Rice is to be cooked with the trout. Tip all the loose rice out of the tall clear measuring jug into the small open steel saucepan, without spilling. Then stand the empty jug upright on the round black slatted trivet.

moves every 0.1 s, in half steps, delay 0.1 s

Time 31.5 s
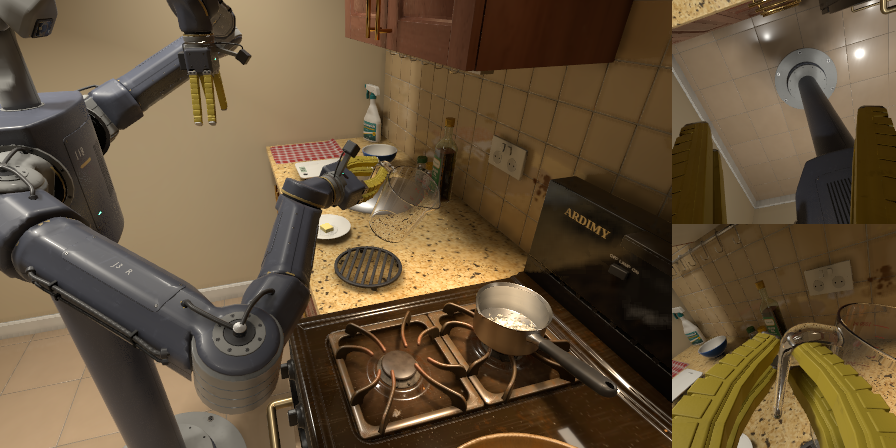C531 R521590458568504573567536435008e467595329 L427561478500600500506500400110e418523562

R445558535474482475500
R446566531475484473500
R448572529475484473500
R450576527480486478500e500518510
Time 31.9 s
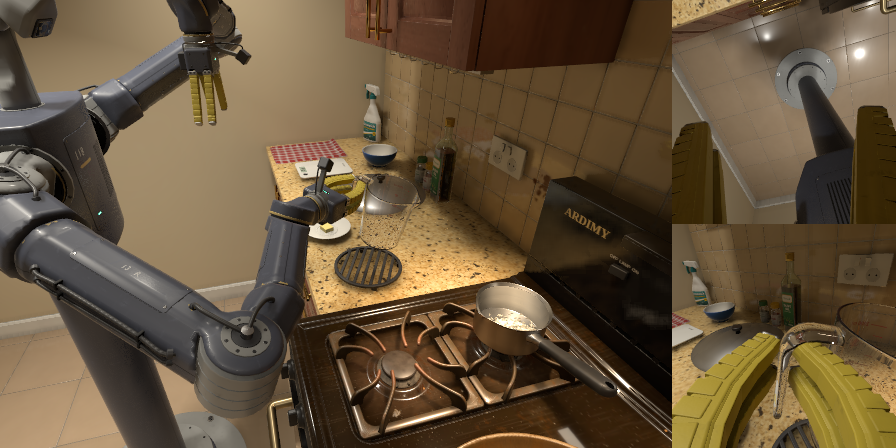C531 R509604465560506580579512440008e466601331 L427561479500600500506500400110e418523562

R455578524487486483500e498524512
R466572520492490488500e492538511
R477564514495494495500e488544510
R486552510e488538508
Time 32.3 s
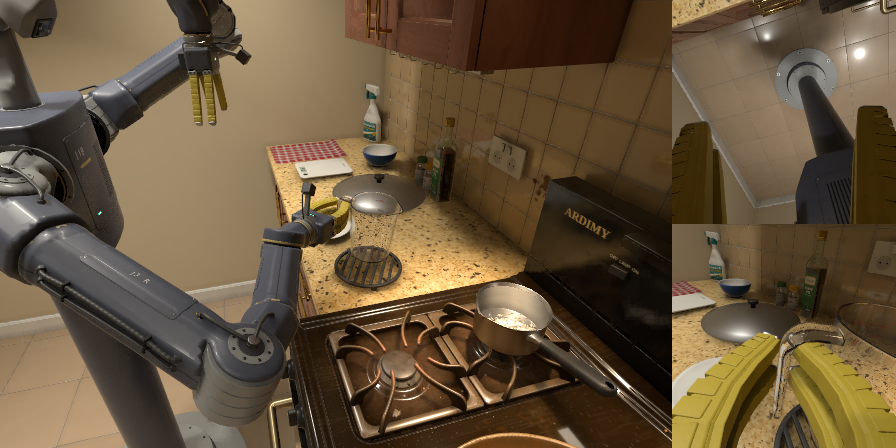C531 R502621469554506584584503446008e464609334 L427561478500600500506500400110e418523562

R491542506e489530506
R498530502e491522504
R498522500e494514501
Re496506499
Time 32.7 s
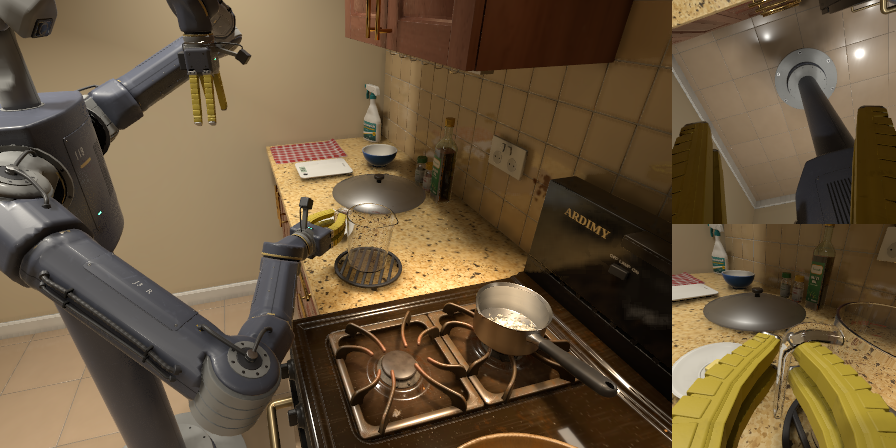C531 R500628470554506584584501446008e462614335 L427561479500600500506500400110e418523562

R500508498e498504500
R502504498502500502500e498502500
Re498502500
Re498504500
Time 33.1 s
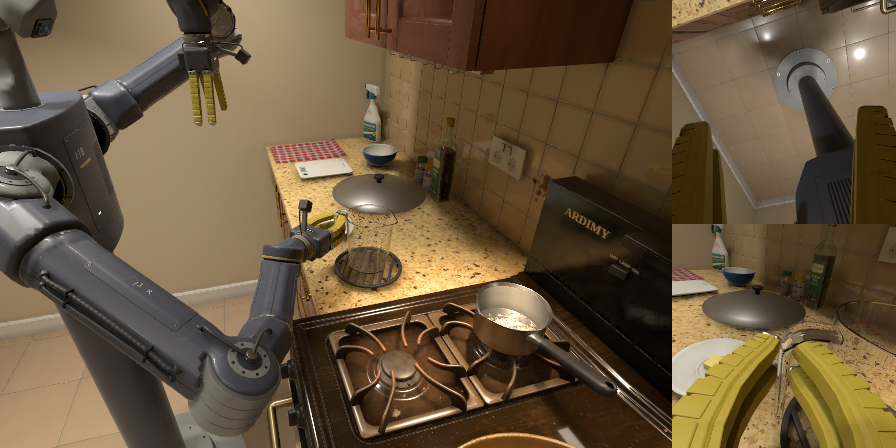C531 R500628470554506584584499446007e462615335 L427561479500600500506500400110e418523562

Re498504500
Re498504500
R500498500504500501500
hold
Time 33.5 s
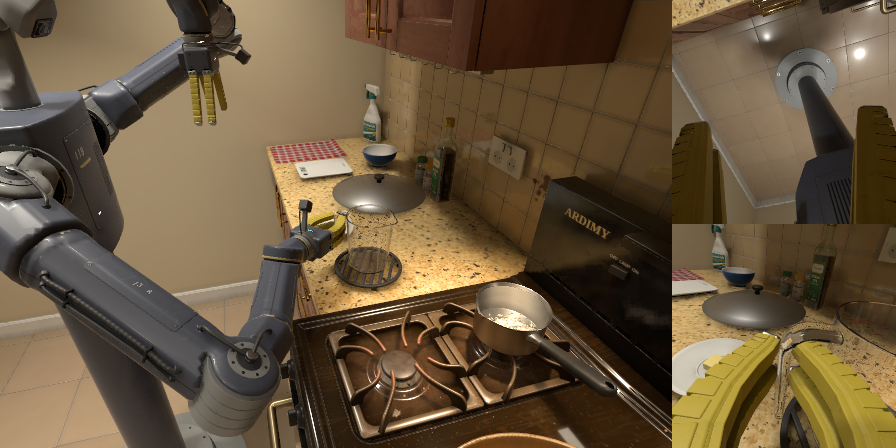C531 R501628470554506584584499446007e462615335 L427561479500600500506500400110e418523562

hold
hold
R500498500504500501500
hold
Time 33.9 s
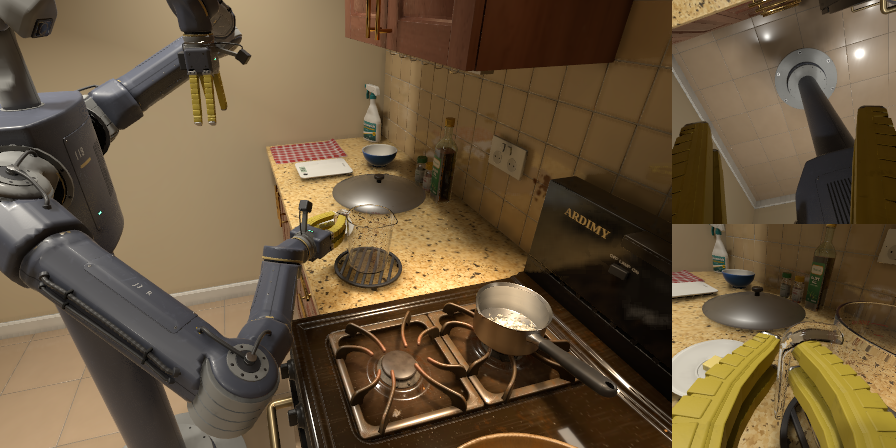C531 R501628470554505584584500446007e462615335 L427561479500600500506500400110e418523562

hold
hold
R500498500502500502521
R500500500498500502500
